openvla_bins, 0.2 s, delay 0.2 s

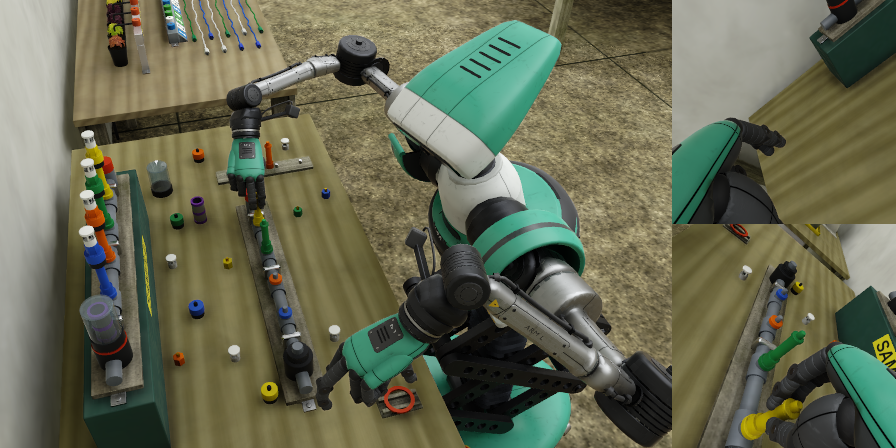R -172 -50 1400, -1 80 60, 10 60 -80, 5, tips 16 38 124, 24 56 125, 7 58 125, -11 43 56, -22 42 51. L 43 214 853, 1 75 66, 96 -18 19, 96, tips 15 12 123, 24 -105 124, 6 -106 125, -10 -40 66, -21 -39 59. Base. Camera 1001, -1 -75 -67

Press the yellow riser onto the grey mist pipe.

129 126 126 128 128 128 29 128 126 128 128 130 128 128 129 128 128 128 128 128 128 128 128 128 128 128 128 128 255 128 128 128 128 128 128 128 128 128 128 128 128 128 128 128 128 128 128
